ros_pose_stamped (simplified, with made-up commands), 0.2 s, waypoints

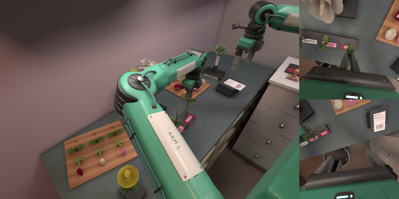R 450 -363 335, 0 0 -100, 0 -100 0, 110. L 554 -160 178, 0 -1 -100, 24 -97 1, 10. Base. Camera 177 345 687, 62 -43 -65, -59 -80 -3
right_pose: {position: {x: 0.4499, y: -0.3635, z: 0.3353}, orientation: {x: -1.000, y: 0.000, z: 0.001, w: 0.001}}
right_gripper: {position: 0.1100}
left_pose: {position: {x: 0.5538, y: -0.1603, z: 0.1776}, orientation: {x: 0.992, y: 0.123, z: -0.003, w: 0.004}}
left_gripper: {position: 0.0104}
base: {forward: 0.0000, left: 0.0000, turn_left: 0.000}

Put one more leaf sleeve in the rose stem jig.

right_pose: {position: {x: 0.4498, y: -0.3635, z: 0.3353}, orientation: {x: -1.000, y: 0.000, z: 0.001, w: 0.000}}
left_pose: {position: {x: 0.5541, y: -0.1606, z: 0.1775}, orientation: {x: 0.992, y: 0.123, z: -0.003, w: 0.004}}
left_gripper: {position: 0.0088}
base: {forward: 0.0001, left: -0.0001, turn_left: 0.000}
